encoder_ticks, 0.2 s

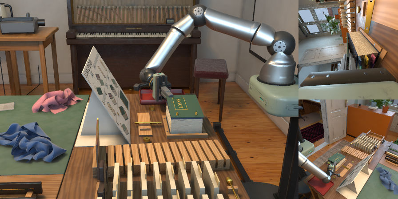R joints 29 69 34 86 40 80 134, 532 142 97, -35 93 -11, 0 -12 -99, 4. Torso joints 525. Base. Camera 689 1434 575, -5 -93 -35, -100 6 1
2377,2838,2429,3027,2499,2958,3567,4,525,0,0,2048

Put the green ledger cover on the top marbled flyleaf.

2377,2838,2429,3028,2499,2958,3567,19,525,0,0,2048
